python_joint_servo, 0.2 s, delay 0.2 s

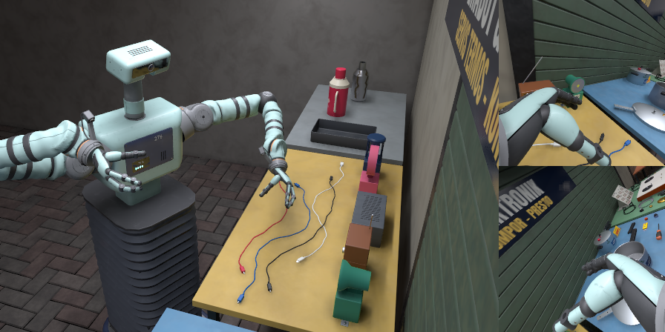R joints 20 108 18 129 -121 52 -40, 460 -256 529, 63 77 -12, 72 -63 -28, 81, tips 13 -10 103, 18 89 104, 3 90 105. L joints 31 90 -39 126 60 -19 102, 462 218 224, 14 -81 -58, -99 -17 0, 81, tips 13 10 103, 18 -89 104, 3 -89 105. Torso joints 284. Base. Camera 1258 -708 1033, -61 62 -49, 71 70 1
right.servo_j([0.347, 1.893, 0.323, 2.252, -2.118, 0.906, -0.704])
right.gripper.move(0.081)
right.move_thumb(0.013, -0.010, 0.103)
right.move_index(0.018, 0.089, 0.104)
right.move_middle(0.003, 0.090, 0.105)
left.servo_j([0.542, 1.567, -0.688, 2.201, 1.056, -0.334, 1.772])
left.gripper.move(0.081)
left.move_thumb(0.013, 0.010, 0.103)
left.move_index(0.018, -0.089, 0.104)
left.move_middle(0.003, -0.089, 0.105)
torso.move(0.284)
base.move(0.000, 0.000, 0.000)

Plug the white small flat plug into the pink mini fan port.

right.servo_j([0.352, 1.902, 0.329, 2.263, -2.122, 0.915, -0.691])
left.servo_j([0.526, 1.583, -0.680, 2.205, 1.048, -0.313, 1.771])
base.move(0.032, -0.032, -0.059)
